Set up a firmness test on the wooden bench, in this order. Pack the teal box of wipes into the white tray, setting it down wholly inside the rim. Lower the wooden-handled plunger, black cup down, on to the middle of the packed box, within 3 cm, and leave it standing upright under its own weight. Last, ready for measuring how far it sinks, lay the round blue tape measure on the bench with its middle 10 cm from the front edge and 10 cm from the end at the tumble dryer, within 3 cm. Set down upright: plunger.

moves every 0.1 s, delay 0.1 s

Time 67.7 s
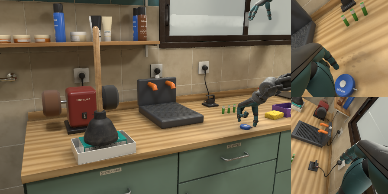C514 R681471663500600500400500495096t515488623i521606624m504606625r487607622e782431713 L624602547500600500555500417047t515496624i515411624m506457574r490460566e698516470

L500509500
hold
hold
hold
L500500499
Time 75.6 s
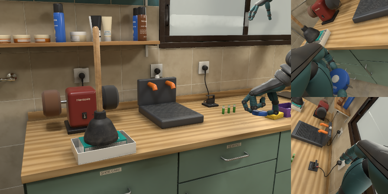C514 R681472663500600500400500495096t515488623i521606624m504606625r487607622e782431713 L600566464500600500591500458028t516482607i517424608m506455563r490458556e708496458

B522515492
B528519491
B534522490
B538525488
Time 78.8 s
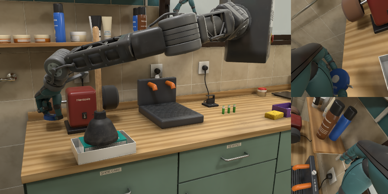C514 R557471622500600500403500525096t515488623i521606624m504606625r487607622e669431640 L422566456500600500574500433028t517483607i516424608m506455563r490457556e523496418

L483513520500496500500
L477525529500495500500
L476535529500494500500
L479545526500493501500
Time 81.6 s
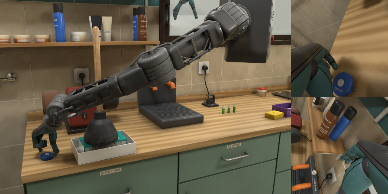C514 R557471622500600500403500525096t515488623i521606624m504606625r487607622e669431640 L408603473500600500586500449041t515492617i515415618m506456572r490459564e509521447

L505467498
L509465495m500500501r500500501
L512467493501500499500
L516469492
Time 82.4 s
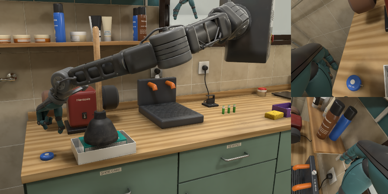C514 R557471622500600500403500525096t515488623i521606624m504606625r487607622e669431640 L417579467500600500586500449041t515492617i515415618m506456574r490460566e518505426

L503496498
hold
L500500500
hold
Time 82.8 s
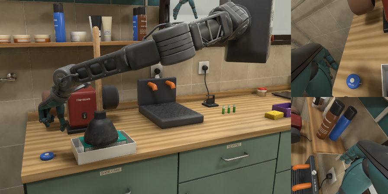C514 R557471622500600500403500525096t515488623i521606624m504606625r487607622e669431640 L419577467500600500586500449041t515492617i515415618m506456574r490460566e520502423

hold
hold
hold
hold
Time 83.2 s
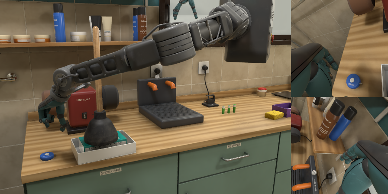C514 R557471622500600500403500525096t515488623i521606624m504606625r487607622e669431640 L419577466500600500586500449041t515492617i515415618m506456574r490460566e520503423

hold
hold
hold
hold
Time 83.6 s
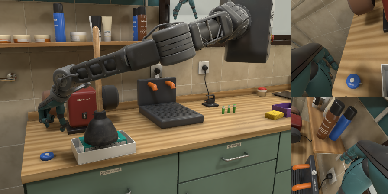C514 R557471622500600500403500525096t515488623i521606624m504606625r487607622e669431640 L419577466500600500586500449041t515492617i515415618m506456574r490460566e520503423

done
